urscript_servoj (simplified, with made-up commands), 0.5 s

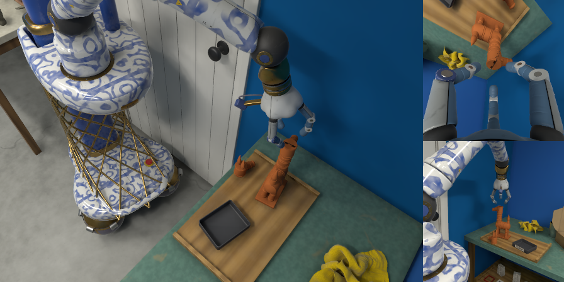R joints -5 43 27 75 -18 46 -72, 645 254 256, 28 22 -94, -26 95 14, 52, tips 0 -34 147, 29 17 147, -30 17 146. Torso joints 537. Camera 899 -218 883, -44 39 -80, 62 78 4
servoj([-0.0846, 0.7478, 0.4719, 1.3162, -0.3055, 0.7984, -1.2518])
rq_move(161)
set_thumb([0.000, -0.034, 0.147])
set_index([0.029, 0.017, 0.147])
set_middle([-0.030, 0.017, 0.146])
set_torso([0.537])

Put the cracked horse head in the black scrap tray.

servoj([-0.0715, 0.8027, 0.5086, 1.2533, -0.3209, 0.8204, -1.3752])
set_middle([-0.030, 0.018, 0.146])
